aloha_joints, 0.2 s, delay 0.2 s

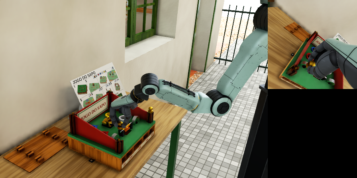R joints 2 21 95 -28 -89 39, 679 -103 222, -1 -5 -100, 68 -74 3, 13, tips 19 40 148, 30 71 149, 8 72 150, -14 51 67. Torso joints 779. Base. Camera 917 861 857, -27 -87 -42, -96 28 4
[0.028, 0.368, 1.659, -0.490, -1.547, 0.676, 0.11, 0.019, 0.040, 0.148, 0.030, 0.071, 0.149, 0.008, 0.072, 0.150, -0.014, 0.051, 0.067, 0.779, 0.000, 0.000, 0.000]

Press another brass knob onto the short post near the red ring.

[-0.035, 0.373, 1.561, -0.514, -1.487, 0.760, 0.00, 0.020, 0.055, 0.143, 0.029, 0.065, 0.147, 0.008, 0.064, 0.146, -0.014, 0.052, 0.067, 0.780, 0.000, 0.000, 0.000]
